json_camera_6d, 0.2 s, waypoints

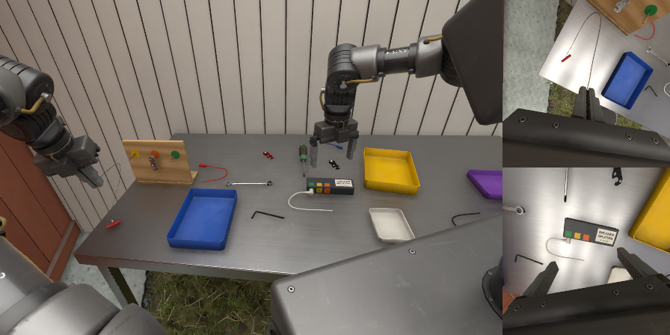R 243 -26 809, 7 83 55, 96 -20 19, 110. L -378 35 652, 18 62 76, 96 -27 0, 3. Camera 584, -7 -83 -55
{"right": {"position": [0.243, -0.026, 0.809], "rotation": [-0.271, -0.518, 0.811, 0.960, -0.204, 0.190], "gripper": 0.110}, "left": {"position": [-0.378, 0.035, 0.652], "rotation": [-0.208, -0.731, 0.649, 0.961, -0.275, -0.001], "gripper": 0.003}}

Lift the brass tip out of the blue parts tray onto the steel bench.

{"right": {"position": [0.244, -0.026, 0.809], "rotation": [-0.271, -0.518, 0.811, 0.960, -0.204, 0.191], "gripper": 0.110}, "left": {"position": [-0.355, 0.086, 0.690], "rotation": [-0.124, -0.692, 0.711, 0.982, -0.190, -0.014], "gripper": 0.000}}
